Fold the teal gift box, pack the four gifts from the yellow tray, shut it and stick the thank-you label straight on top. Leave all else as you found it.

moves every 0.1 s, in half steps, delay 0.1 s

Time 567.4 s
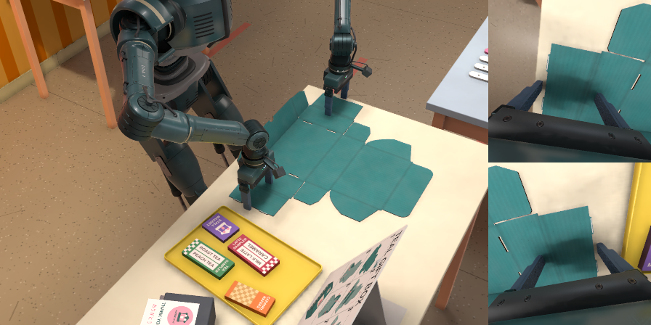C543 R498798536504600503445504417100e435708510 L562799633499600496446496416100e563704700

R508506515 L490504485
R512504520502500498500 L490502485
R510504517 L491502489
R506504513504500497500 L493500491496500501500
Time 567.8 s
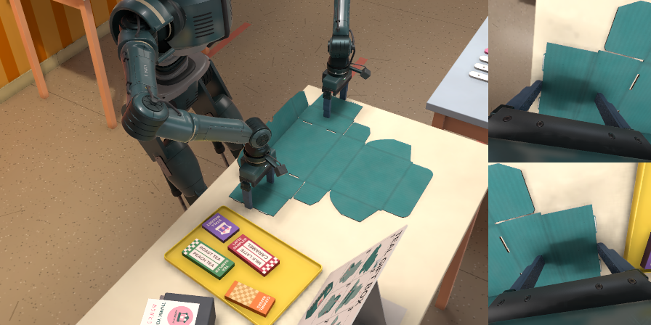C543 R499798537502600501444502417101e438708510 L561799632500600497446497416101e564704697

R506496513 L493494491
R506488513 L493484489
R508472513504500497500 L492470487
R510458517 L488458482494502503500
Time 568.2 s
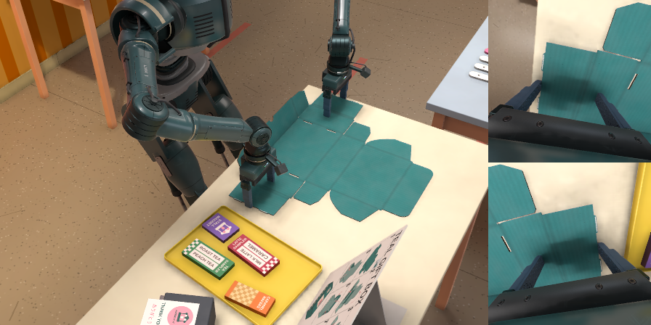C543 R499797537503600501444502417103e437708510 L561798632500600497446498416103e564704698

R515454524507500495507e498474498 L483454478494502503507
R520456531e504478499 L482456471493500505500
R525466538 L477466463493500505500e504484488
R523478537509498495500e512496502 L477478463491500505500
